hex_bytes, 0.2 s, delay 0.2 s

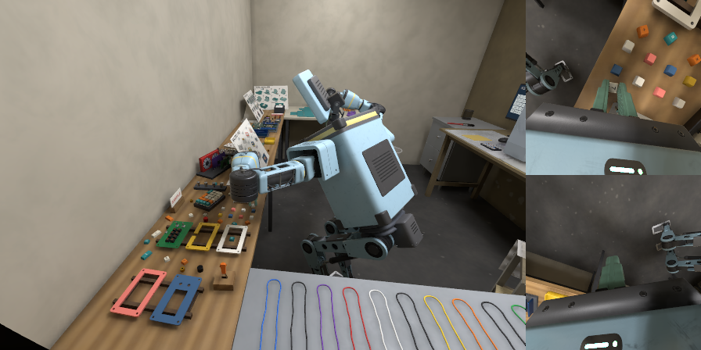R 442 453 1621, 1 100 0, 50 -1 -87, 0. L -52 623 915, 6 88 -46, -99 0 -13, 17. Base. Camera 645, 0 46 89, 100 1 0

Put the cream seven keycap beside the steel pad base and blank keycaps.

800800800800800800FFF800800800800800800FFF800800800
